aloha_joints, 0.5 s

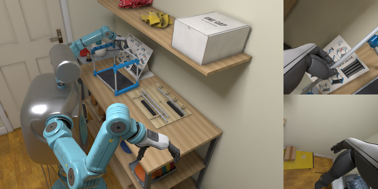R joints 118 64 -44 76 67 -115 9, 438 -514 512, 9 -1 -100, 98 -17 9, 96, tips 15 -12 123, 21 106 124, 4 106 125. L joints 100 96 -73 84 74 -64 17, 436 684 304, 17 10 -98, -86 -47 -20, 5, tips 15 -37 124, 21 -57 125, 4 -57 125. Torso joints 313. Base. Camera 297 -938 1122, 15 77 -62, 99 -16 4
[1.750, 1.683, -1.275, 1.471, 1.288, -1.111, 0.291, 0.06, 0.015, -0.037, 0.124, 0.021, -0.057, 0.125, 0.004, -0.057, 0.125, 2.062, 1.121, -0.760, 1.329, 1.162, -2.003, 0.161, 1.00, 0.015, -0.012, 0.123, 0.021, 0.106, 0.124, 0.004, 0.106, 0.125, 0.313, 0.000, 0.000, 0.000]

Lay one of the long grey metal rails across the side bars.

[1.870, 1.695, -1.431, 1.404, 1.311, -1.043, 0.214, 0.00, 0.016, -0.051, 0.118, 0.020, -0.047, 0.121, 0.004, -0.051, 0.122, 2.058, 1.122, -0.761, 1.332, 1.163, -2.001, 0.163, 1.00, 0.015, -0.012, 0.123, 0.021, 0.106, 0.124, 0.004, 0.106, 0.125, 0.314, 0.000, 0.000, 0.000]
